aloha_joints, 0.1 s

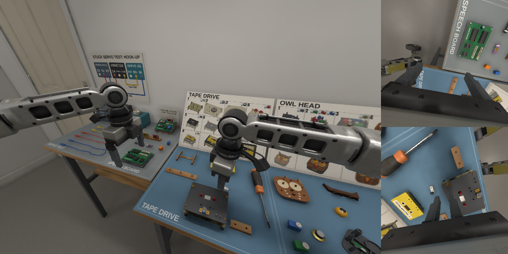R joints 92 12 -92 93 92 -89 2, 412 15 84, -1 0 -100, -98 20 1, 21. L joints 107 72 -100 110 97 -94 -53, 394 339 132, 0 0 -100, 100 -2 0, 102. Torso joints 354. Base. Camera 126 28 434, 83 27 -49, 31 -95 0
[1.872, 1.264, -1.747, 1.928, 1.694, -1.641, -0.928, 0.93, 1.606, 0.213, -1.598, 1.616, 1.610, -1.551, 0.034, 0.19, 0.354, 0.000, 0.000, 0.000]

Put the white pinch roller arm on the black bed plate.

[1.867, 1.265, -1.751, 1.929, 1.689, -1.634, -0.929, 0.93, 1.587, 0.233, -1.626, 1.531, 1.587, -1.518, -0.001, 0.19, 0.357, 0.000, 0.000, 0.000]
